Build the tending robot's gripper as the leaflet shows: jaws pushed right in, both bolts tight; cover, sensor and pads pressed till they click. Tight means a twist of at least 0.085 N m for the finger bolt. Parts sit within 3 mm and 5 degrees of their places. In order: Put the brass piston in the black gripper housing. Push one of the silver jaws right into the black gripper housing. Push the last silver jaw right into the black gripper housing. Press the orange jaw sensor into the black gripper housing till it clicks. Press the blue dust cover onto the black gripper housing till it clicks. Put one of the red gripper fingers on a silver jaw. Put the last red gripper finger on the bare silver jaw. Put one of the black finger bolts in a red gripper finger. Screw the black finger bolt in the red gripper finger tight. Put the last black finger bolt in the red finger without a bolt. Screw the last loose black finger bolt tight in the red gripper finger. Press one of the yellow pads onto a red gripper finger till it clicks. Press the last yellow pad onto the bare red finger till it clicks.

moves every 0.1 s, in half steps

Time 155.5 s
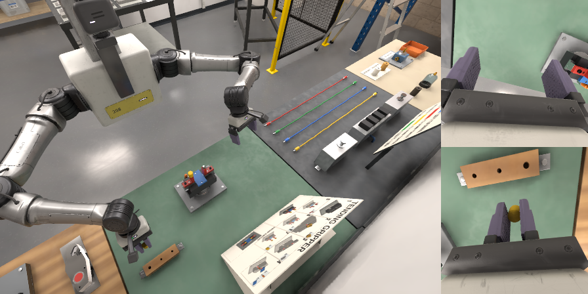C554 R435699287522593471419500441018e345639305 L525670385523595477430500428094e532643474

R550422564
R557436573
R560444579
R565450583
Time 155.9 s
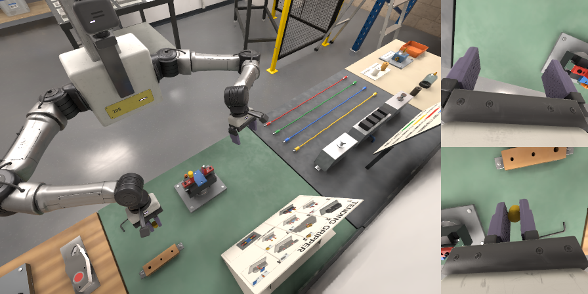C554 R444686299521593471419500441018e355632306 L525670385523595477430500428094e532643474

R566458584e577472513
R566462584e577468518
R565462586
R565464586
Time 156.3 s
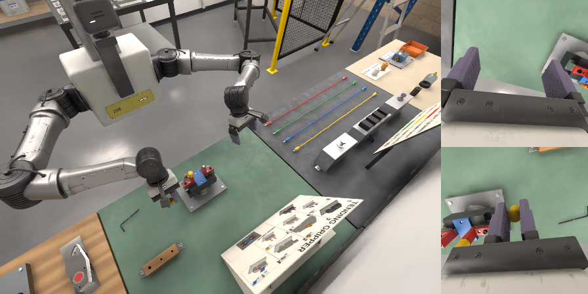C554 R458676319521593471419500441018e370627310 L525670385523595477430500428094e532643474

R567464587
R567466587
R567466587500502500500
R567472587
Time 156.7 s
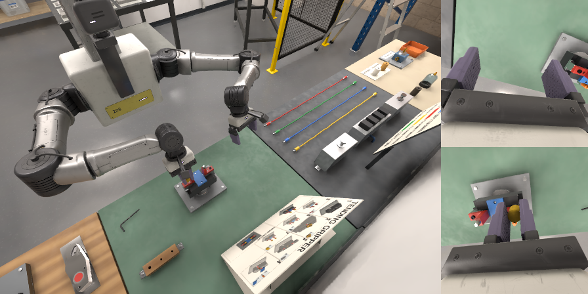C554 R472669337521593471419500441018e387622317 L525670385523595477430500428094e532643474

R565486586
R553516571
R536542548
R517538523
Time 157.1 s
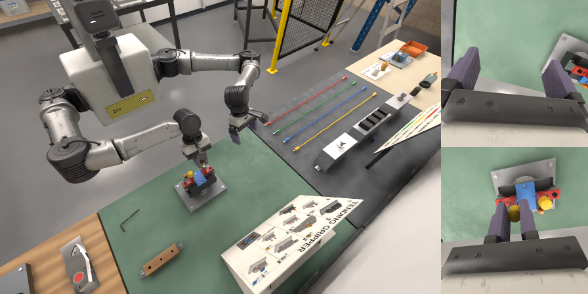C554 R483671352521593470419500442018e401623326 L525670385523595477430500428094e532643474

hold
R502500501
hold
R500502500
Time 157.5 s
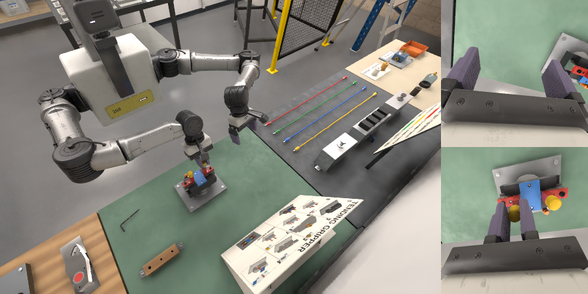C554 R483673353521593470419500442018e403625327 L525670385523595477430500428094e532643474

R499508497
R499516497
R501522498
R500522500e499508497
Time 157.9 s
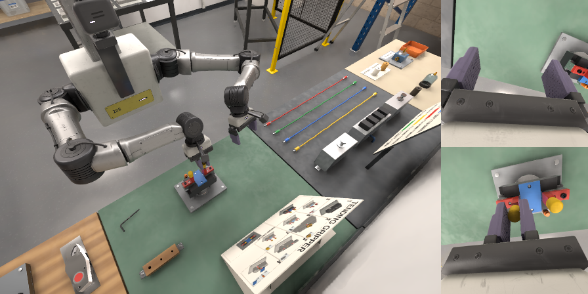C554 R483676352521593471419500442018e403626326 L525670385523595477430500428094e532643474

R500522500e502502501
R501520498e500502500
R500514500e502506501
Re497508496
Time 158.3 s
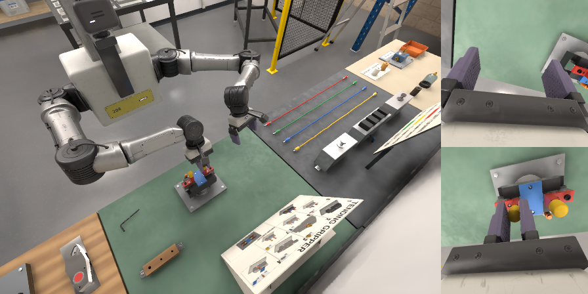C554 R483679352521593471419500442018e403627326 L525670385523595477430500428094e532643474

hold
hold
R500502500
R500498500
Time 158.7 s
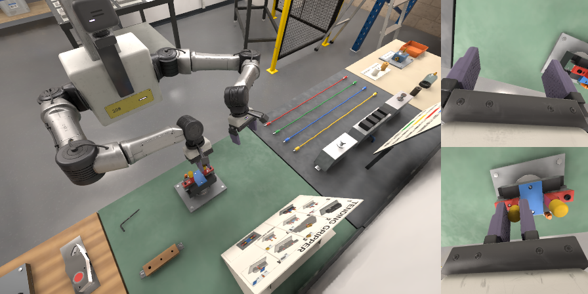C554 R483679353521593471419500442018e403627326 L525670385523595477430500428094e532642474

R500496500
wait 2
L500500500
R500498500500500500514
R500500500500500500509
hold
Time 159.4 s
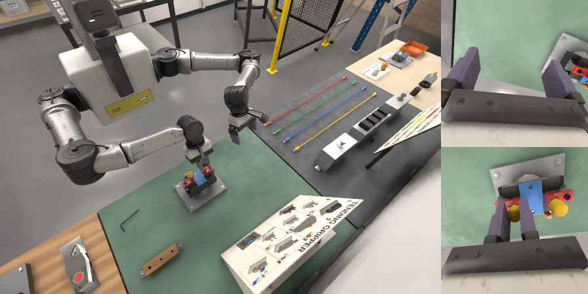C554 R483679353521593471419500442018e403627326 L525670385523595477430500428094e532642474

R500500500
hold
hold
hold
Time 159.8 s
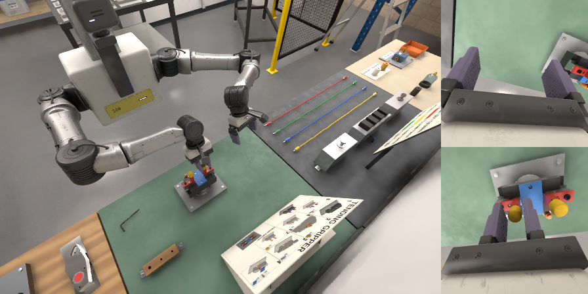C554 R483679353521593471419500442027e403627326 L525670385523595477430500428094e532642474

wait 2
R493470496
R481444488500498500500
R456446468500496500500
R429474449502494501540
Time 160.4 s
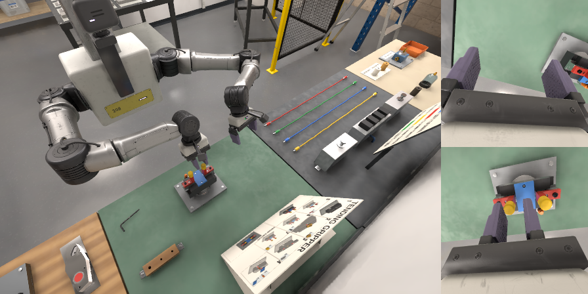C554 R479671350522593471420500440027e398623323 L525670385523595477430500428094e532642474

R412490440502494501540
R410498439502494501540
R410502439501494503540
R410502439501492503540e397500464
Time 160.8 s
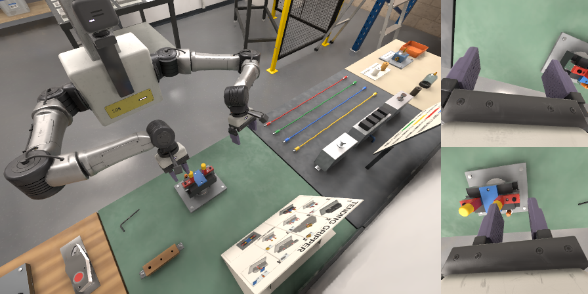C554 R462669337522594473422500437043e378623313 L525670385523595477430500428094e532642474

R410502439501492503540e398502471
R412502440504494502540e393504476
R412502440504494502533
R412502440501494503500
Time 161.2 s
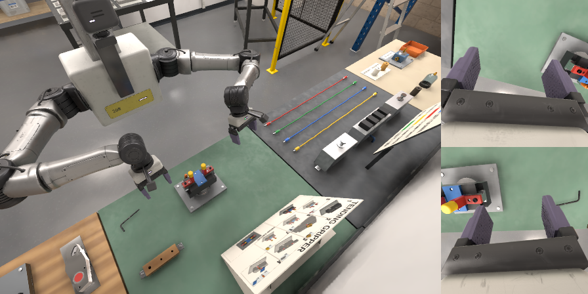C554 R446670326523594475425501434074e356623307 L525670385523595477430500428094e532642474

R415502442501494503500
R424502447502494501500
R452500466
R481500488
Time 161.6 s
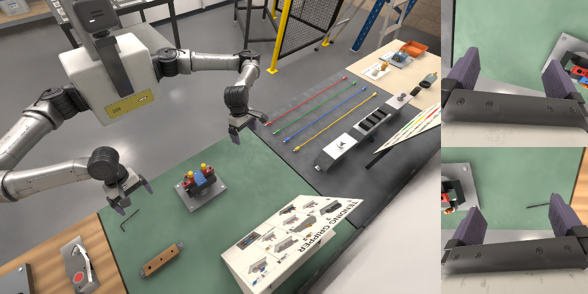C554 R429670314523595477428501430094e338626306 L525670385523595477430500428094e532642474

R500500500
hold
hold
hold
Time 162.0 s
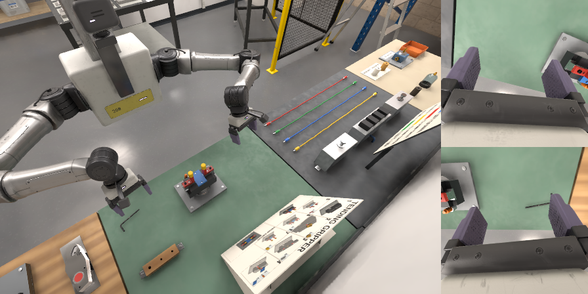C554 R428670314523595477428500430094e338626306 L525670385523595477430500428094e532642474

hold
hold
hold
hold
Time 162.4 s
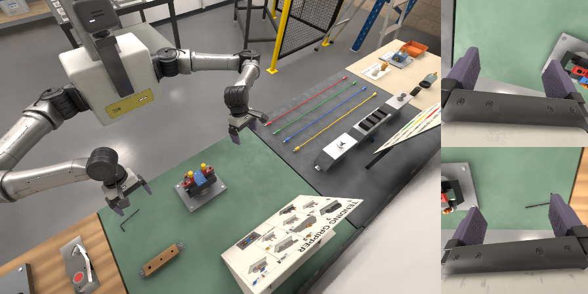C554 R429670314523595477428500430094e338626306 L525670385523595477430500428094e532642474

hold
hold
hold
hold
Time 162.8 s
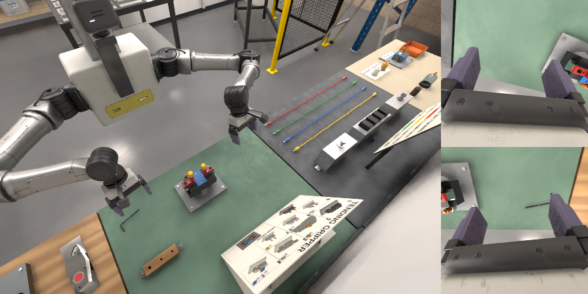C554 R429670314523595477428500430094e338626306 L525670385523595477430500428094e532642474

done
